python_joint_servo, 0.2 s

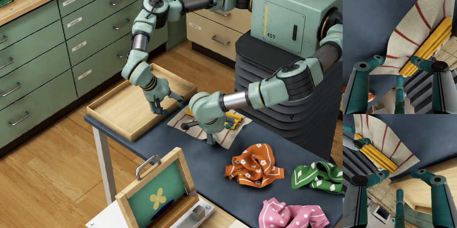R joints 97 25 -108 64 -97 125 -114, 503 -174 89, -52 11 -85, 23 -94 -26, 54, tips 0 -35 146, 30 18 147, -30 17 147. L joints 97 8 -117 70 -70 93 -80, 456 -6 34, -50 -18 -85, -11 -96 27, 54, tips 0 35 147, 30 -17 147, -31 -17 147. Torso joints 299. Base. Camera 1529 852 1324, -53 -53 -66, -68 73 -5
right.servo_j([1.700, 0.428, -1.890, 1.120, -1.694, 2.179, -1.995])
right.gripper.move(0.054)
right.move_thumb(0.000, -0.035, 0.146)
right.move_index(0.030, 0.018, 0.147)
right.move_middle(-0.030, 0.017, 0.147)
left.servo_j([1.692, 0.140, -2.049, 1.230, -1.215, 1.619, -1.398])
left.gripper.move(0.054)
left.move_thumb(0.000, 0.035, 0.147)
left.move_index(0.030, -0.017, 0.147)
left.move_middle(-0.031, -0.017, 0.147)
torso.move(0.299)
base.move(0.000, 0.000, 0.000)

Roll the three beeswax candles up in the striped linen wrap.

right.move_index(0.031, 0.018, 0.146)
right.move_middle(-0.031, 0.017, 0.147)
left.servo_j([1.690, 0.138, -2.049, 1.225, -1.215, 1.621, -1.401])
left.gripper.move(0.050)
left.move_thumb(0.000, 0.033, 0.146)
left.move_index(0.026, -0.015, 0.146)
left.move_middle(-0.028, -0.016, 0.146)
